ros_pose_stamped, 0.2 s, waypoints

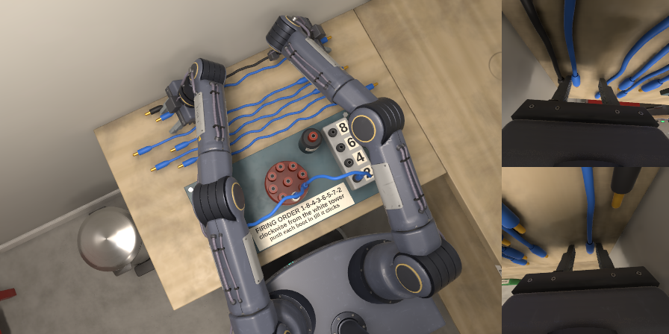R 687 -303 16, 0 -62 -79, 100 0 0, 40. L 675 180 16, 0 61 -79, -100 0 0, 52. Base. Camera 296 116 1138, 14 -7 -99, -44 -90 0
right_pose: {position: {x: 0.6872, y: -0.3026, z: 0.0159}, orientation: {x: 0.669, y: 0.667, z: -0.231, w: 0.232}}
right_gripper: {position: 0.0396}
left_pose: {position: {x: 0.6747, y: 0.1797, z: 0.0156}, orientation: {x: -0.669, y: 0.669, z: 0.229, w: 0.229}}
left_gripper: {position: 0.0517}
base: {forward: 0.0000, left: 0.0000, turn_left: 0.000}

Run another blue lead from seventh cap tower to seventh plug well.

right_pose: {position: {x: 0.6869, y: -0.3021, z: 0.0159}, orientation: {x: 0.670, y: 0.668, z: -0.228, w: 0.230}}
right_gripper: {position: 0.0000}
left_pose: {position: {x: 0.6746, y: 0.1800, z: 0.0148}, orientation: {x: -0.669, y: 0.669, z: 0.228, w: 0.229}}
left_gripper: {position: 0.0117}
base: {forward: -0.0002, left: -0.0001, turn_left: 0.000}
